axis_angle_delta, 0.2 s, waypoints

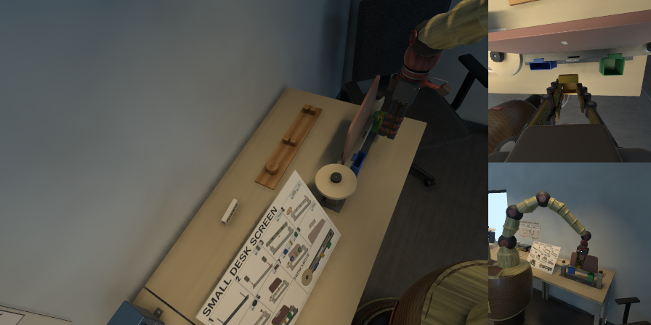R 383 -452 194, 7 17 -98, 0 -99 -17, 29. Base. Camera 327 231 929, 43 -42 -80, -83 -53 -18

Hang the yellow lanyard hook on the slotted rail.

position: 0.0 0.1 -7.5; rotation: -0.79 -0.51 0.34 0.7; gripper: 1.8
base: 0.0 0.1 0.0
